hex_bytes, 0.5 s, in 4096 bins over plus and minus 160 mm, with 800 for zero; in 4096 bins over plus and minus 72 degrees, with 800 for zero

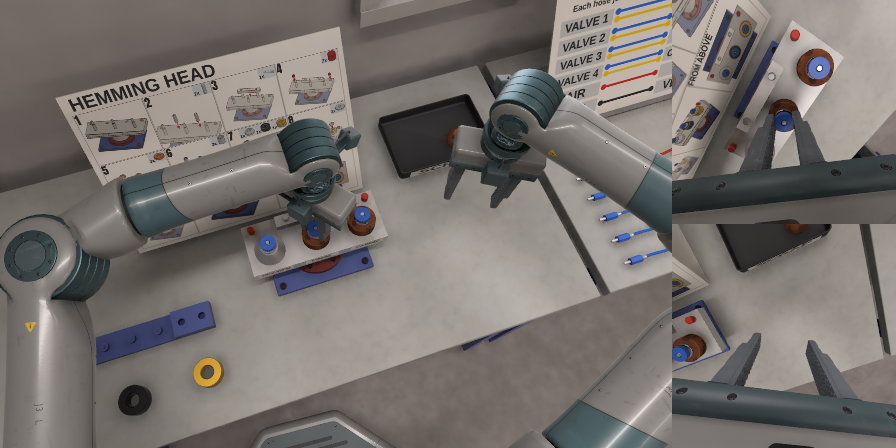R 241 776 373, 0 100 0, 98 0 -21, 70. L -32 812 326, 0 100 0, 84 0 -54, 26. Base. Camera 959, 0 93 38, 100 0 0

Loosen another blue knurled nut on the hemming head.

80080080080080080074F7F47FE7FD80F80818BD6D800800800
